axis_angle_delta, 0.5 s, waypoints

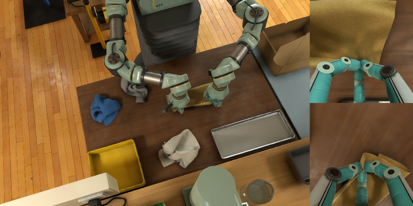R 576 -93 828, 0 0 -100, -100 0 0, 2, tips 0 -6 147, 9 6 147, -8 6 147. L 591 81 828, 0 0 -100, -51 86 0, 1, tips 0 4 146, 10 -6 140, -6 -9 146. Base. Camera 1037 -252 1953, -42 5 -91, 27 96 -7

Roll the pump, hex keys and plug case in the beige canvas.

right position: -0.2 -0.1 -1.1; rotation: -0.86 -0.51 -0.04 0.1; gripper: 2.7; thumb: 0.0 2.4 -1.6; index: -2.8 -1.7 -2.3; middle: 3.0 -1.8 -2.5
left position: -0.2 0.1 -1.2; rotation: 0.87 -0.17 0.47 0.1; gripper: 1.4; thumb: 0.0 -2.3 -1.5; index: -1.3 0.8 -0.9; middle: 2.5 2.0 -2.1
base: 0.0 0.0 0.0
